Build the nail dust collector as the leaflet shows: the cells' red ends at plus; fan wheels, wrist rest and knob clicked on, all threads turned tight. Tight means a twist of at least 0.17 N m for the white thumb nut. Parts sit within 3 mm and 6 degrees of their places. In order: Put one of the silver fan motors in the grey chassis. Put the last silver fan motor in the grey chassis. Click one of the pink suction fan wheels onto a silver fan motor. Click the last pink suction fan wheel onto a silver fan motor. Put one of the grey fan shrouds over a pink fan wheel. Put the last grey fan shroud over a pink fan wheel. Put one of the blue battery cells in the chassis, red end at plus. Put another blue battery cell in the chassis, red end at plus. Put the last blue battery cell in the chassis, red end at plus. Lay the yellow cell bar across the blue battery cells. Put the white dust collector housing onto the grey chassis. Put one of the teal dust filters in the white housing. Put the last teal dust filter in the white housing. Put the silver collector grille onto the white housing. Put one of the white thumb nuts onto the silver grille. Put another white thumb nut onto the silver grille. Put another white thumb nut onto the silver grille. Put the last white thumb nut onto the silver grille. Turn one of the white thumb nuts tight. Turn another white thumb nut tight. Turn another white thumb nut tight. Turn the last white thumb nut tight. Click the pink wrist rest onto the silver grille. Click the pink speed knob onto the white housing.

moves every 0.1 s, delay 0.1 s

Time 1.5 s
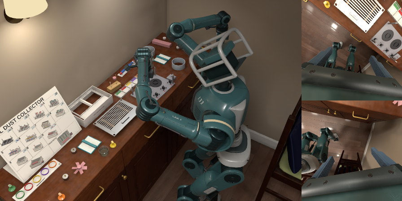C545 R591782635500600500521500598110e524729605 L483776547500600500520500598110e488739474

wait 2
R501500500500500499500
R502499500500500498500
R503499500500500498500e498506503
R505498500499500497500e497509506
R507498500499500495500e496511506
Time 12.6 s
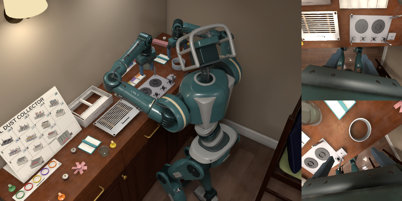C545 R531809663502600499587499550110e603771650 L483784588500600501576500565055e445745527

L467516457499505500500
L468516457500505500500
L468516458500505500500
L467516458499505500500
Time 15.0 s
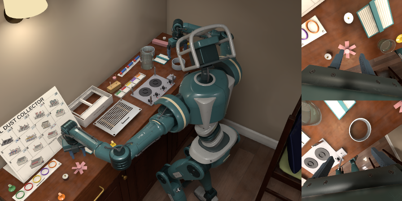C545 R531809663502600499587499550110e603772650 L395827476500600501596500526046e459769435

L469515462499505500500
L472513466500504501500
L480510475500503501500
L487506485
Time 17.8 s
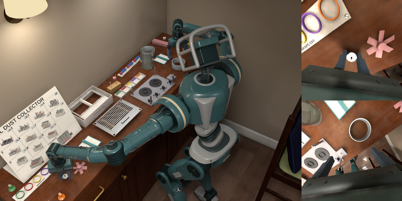C545 R531809663502600499587499550110e603772650 L380843459500600500598500519029e452771442

L500486501
L502480504
L506478509
L514481522500501500500
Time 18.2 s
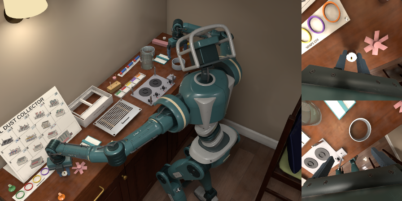C545 R531809663502600499587499550110e603772650 L381835461500600500598500519029e454770440

L522487534
L527492542
L530495546
L530497547
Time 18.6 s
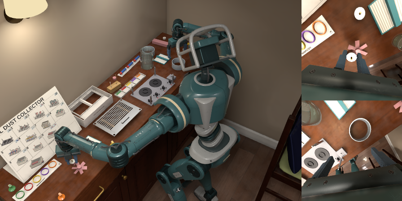C545 R531809663502600499587499550110e603772650 L391831475499600500598501518029e456770437

L530498548501501499500
L530499548
L530500547
L530501548
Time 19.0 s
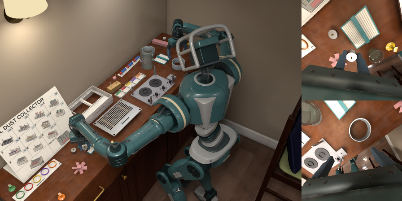C545 R531809663502600499587499550110e603772650 L406830498499600501598500518029e454770440

L529501547500501499500
L529501547
L529502547
L529502547e480503528
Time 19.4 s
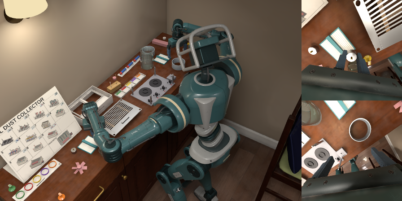C545 R531809663502600499587499550110e603772650 L417830516500600500599500517029e449772446

L529501547e480501532
L529501546500501500500
L529502546
L529503547
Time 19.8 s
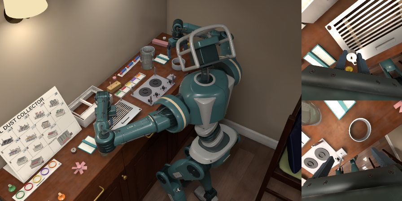C545 R531809663502600499587499550110e603772650 L430831537500600500599500516029e441773459

L529503547
L529502547500501500500
L529502547e492503552
L529502547e495500551
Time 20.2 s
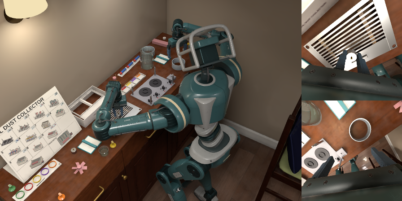C545 R531809663502600499587499550110e603772650 L443832557500600500599500515029e434776479

L528502546
L529502546
L529502547500501500500
L529502547
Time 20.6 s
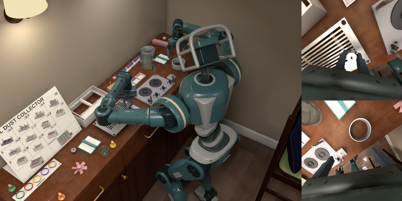C545 R531809663502600499587499550110e603772650 L456833578500600500599500515029e434777502

L529502548
L529502547
L528502546e522500547
L526502544e524499543
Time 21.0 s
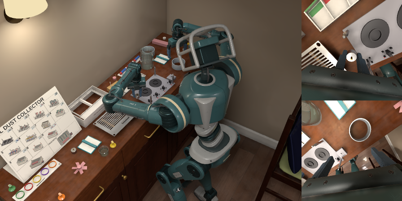C545 R531809663502600499587499550110e603772650 L471835601501600499599499515029e443779530

L523501539e524499537
L516502528501501500500e519500527
L508503515
L503502506
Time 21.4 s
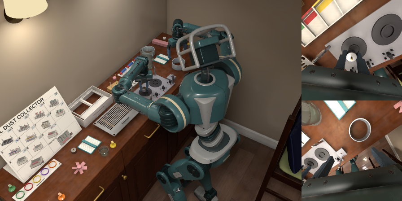C545 R531809663502600499587499550110e603772650 L478835613501600500599499514029e451779541

hold
L500500500
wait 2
L501500500
L502500501
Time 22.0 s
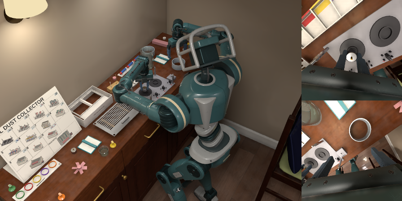C545 R531809663502600499587499550110e603772650 L479836613501600500599499514029e452779543

L502503501
L500505500
L500506500
L500505500
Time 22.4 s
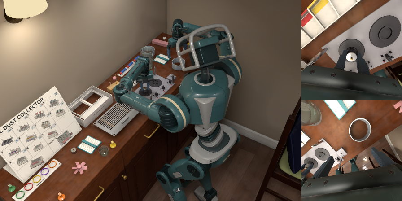C545 R531809663502600499587499550110e603772650 L479837614501600500599499514029e452780543

L500505500
L500506500
hold
hold
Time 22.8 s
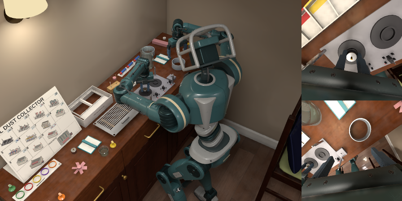C545 R531809663502600499587499550110e603772650 L479840614501600500599499514029e452781543

L500501500499500500510
hold
L500501500500500500500
hold
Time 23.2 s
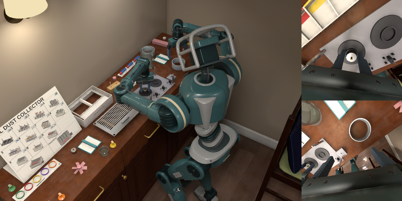C545 R531809663502600499587499550110e603772650 L479840614501600499599499514039e453781543

hold
hold
L500494500
L499486499
L497478497
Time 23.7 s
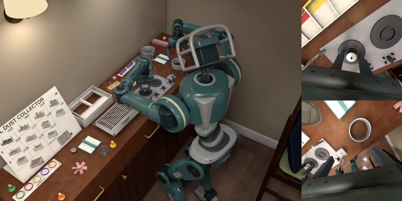C545 R531809663502600499587499550110e603772650 L479838614501600500599499514039e452780543

L493474492500501500507
L484476481500503500500
L474480470500504500500e478488471
L468486462500504500500e475491461
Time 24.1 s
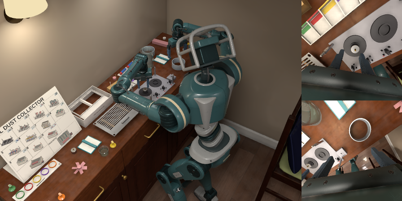C545 R531809663502600499587499550110e603772650 L476829610500600500599500512046e448776539

L466491460499504500500e477493458
L465494459499505500500
L465496459499505500500
L465497459500504500500
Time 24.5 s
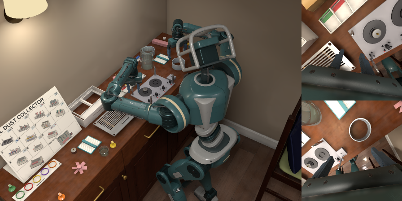C545 R531810663502600499587499550110e603772650 L461824593500600500600500505046e438773521

L465498459500504500500
L464499459500505500500
L464500459499505500500
L464501459499505500500e499497457
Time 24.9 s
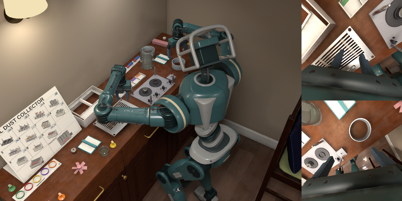C545 R531809663502600499587499550110e603772650 L443823573500600501600500497046e433774495

L465501459500505500500e502497457
L465501459500504500500e504499459
L465502460500504500500e505497465
L464502460499505500500
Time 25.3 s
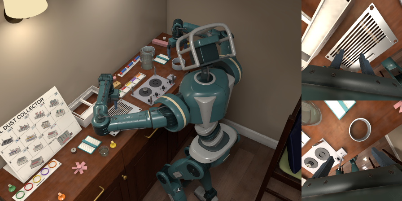C545 R531809663502600499586499550110e603771650 L429823557500600501600500491046e434773482

L465501460500505500500
L464502459500504500500
L464502459500504501500
L464502459500505501500
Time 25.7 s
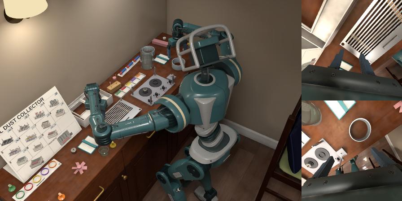C545 R531809663502600499587499550110e603772650 L414824540500600500599500484046e437772468

L464502459500505500500
L465502459500504500500
L464501459500504501500
L465501460500505501500
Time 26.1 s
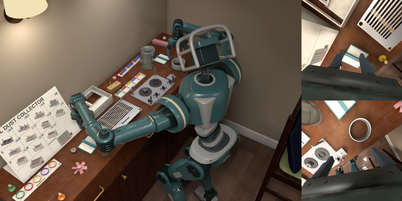C545 R531809663502600499587499550110e603772650 L396825520500600501597500477046e441772458

L465502460499505501500
L467502462499504501500
L471501467500504500500e498497502
L479501476500503500500
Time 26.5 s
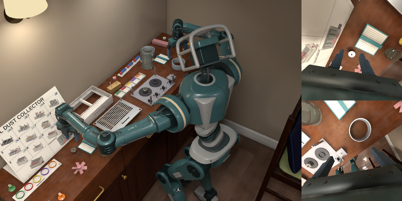C545 R531809663502600499587499550110e603772650 L383826505500600500596500471046e442773457

L487500486
L494500494499501501500
hold
hold
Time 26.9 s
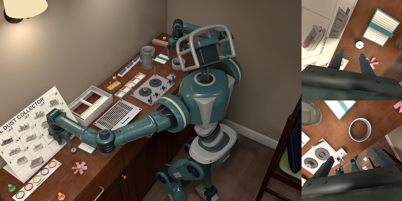C545 R531809663502600499587499550110e603772650 L376826497500600500595500468046e441772458

hold
B501495500
B502487500
B503479499
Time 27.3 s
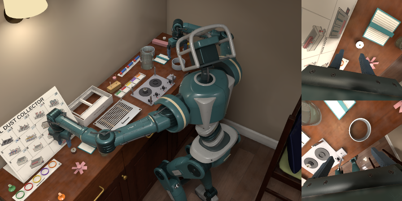C545 R531809663502600500587499550110e603772650 L376826498500600500595500467046e441772459

B504474499
B504471499
B504472499
B504476499
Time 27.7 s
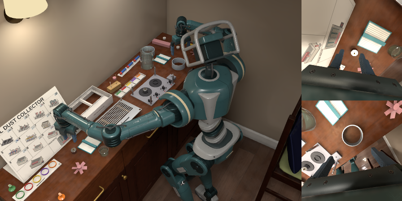C545 R538809672502600499587499550110e610772659 L383826507499600500594500467046e448772467

B503483499
B501492500
hold
hold
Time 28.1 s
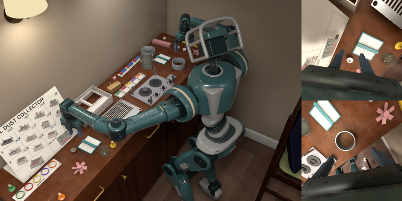C545 R543810679501600499587499550110e615772665 L388826514499600500594501467046e452772474

hold
hold
hold
hold
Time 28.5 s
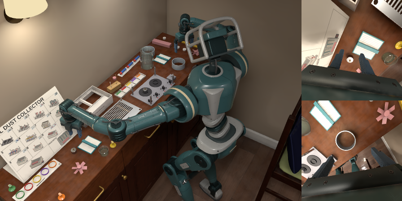C545 R543809678502600499587499550110e615772665 L387826513499600500594500467046e452772474

L498504494
L497508487
L494514476
L492517470
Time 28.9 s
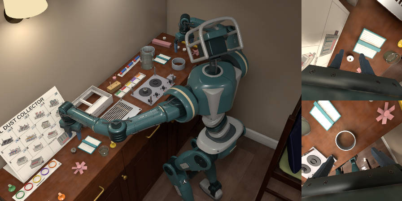C545 R543809678502600499587499550110e615772665 L386828509499600500594500467046e453772473

L494515473
L496510482
L498505492
L499502498500499500500
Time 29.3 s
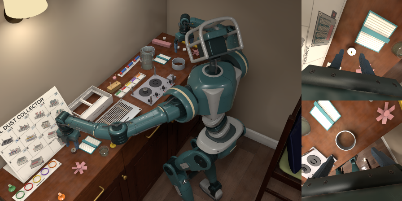C545 R543809678502600499587499550110e615772665 L384834499500600500594500467046e454773471

hold
hold
L500503500
L501508500
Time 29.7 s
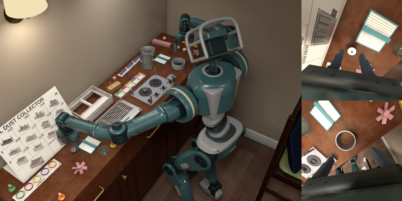C545 R543809678502600499587499550110e615772665 L384835499500600500595500468046e454773471

L500513500
L500515500
L500514500
L500511500
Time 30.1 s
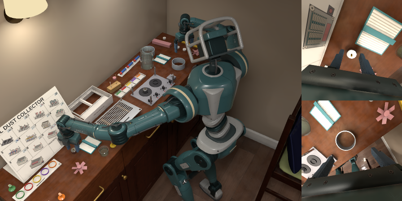C545 R543809678502600499587499550110e615772665 L384840499500600500595500468046e454775471

L500506500
hold
hold
L500500500500501500460
L500500500500501500460
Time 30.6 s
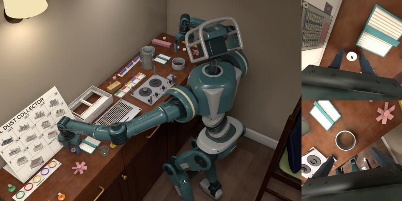C545 R543809678502600499587499550110e615772665 L384842499500600500595500468046e453775472

L500500500500500500460
L500500500500500500466
hold
hold
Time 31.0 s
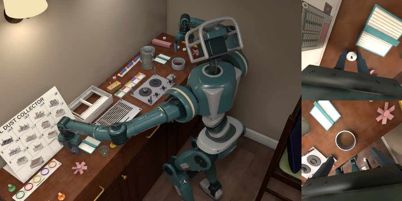C545 R543809678502600499587499550110e615772665 L384843499500600500594500467029e453775472

hold
hold
L500494500
L500487501
L502481503
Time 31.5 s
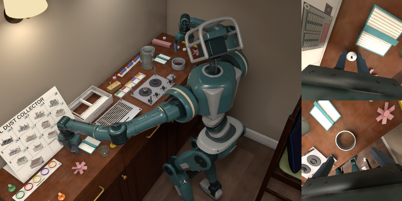C545 R543809678502600499587499550110e615772665 L384841499500600500594500467029e454775472

L507479507
L515482519
L524487530500500499500
L530490537
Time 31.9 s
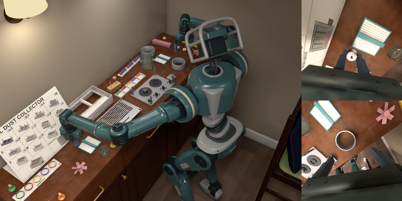C545 R543809678502600499587499550110e615772665 L390832507500600500594500467029e455773468

L533493540
L534495541
L534496542501501499500
L534497543e495498507
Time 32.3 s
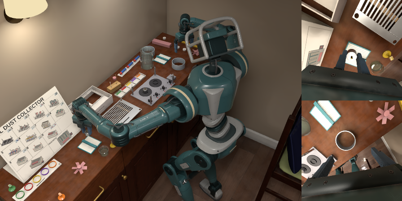C545 R543809678502600499587499550110e615772665 L403830522500600500594500467029e456773468

L535497543e493498511
L534497543e492500515
L534498542e491502517
L534498542500501499500e490502521
